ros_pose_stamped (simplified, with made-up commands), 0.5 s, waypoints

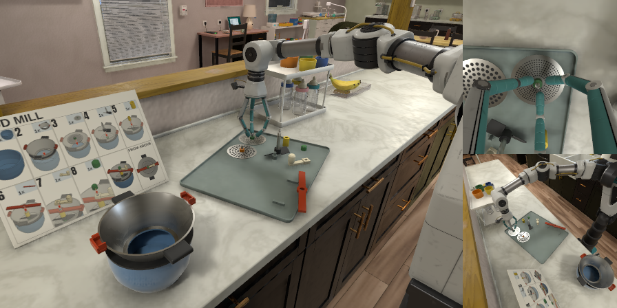R 708 -341 29, 0 0 -100, -17 -99 0, 24, tips 0 -19 199, 16 9 199, -16 9 199. Base. Camera 24 437 504, 63 -61 -48, -69 -72 2
pose: {position: {x: 0.7085, y: -0.3415, z: 0.0292}, orientation: {x: 0.996, y: -0.085, z: 0.002, w: 0.000}}
gripper: {position: 0.0238}
thumb: {thumb_x: 0.0000, thumb_y: -0.0187, thumb_z: 0.1992}
index: {index_x: 0.0155, index_y: 0.0088, index_z: 0.1986}
middle: {middle_x: -0.0157, middle_y: 0.0094, middle_z: 0.1991}
base: {forward: 0.0000, left: 0.0000, turn_left: 0.000}

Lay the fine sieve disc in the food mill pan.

pose: {position: {x: 0.7063, y: -0.3383, z: 0.0185}, orientation: {x: 0.996, y: -0.085, z: 0.001, w: 0.000}}
gripper: {position: 0.0148}
thumb: {thumb_x: 0.0000, thumb_y: -0.0126, thumb_z: 0.1995}
index: {index_x: 0.0119, index_y: 0.0064, index_z: 0.1993}
middle: {middle_x: -0.0121, middle_y: 0.0076, middle_z: 0.1992}
base: {forward: 0.0000, left: -0.0002, turn_left: 0.000}
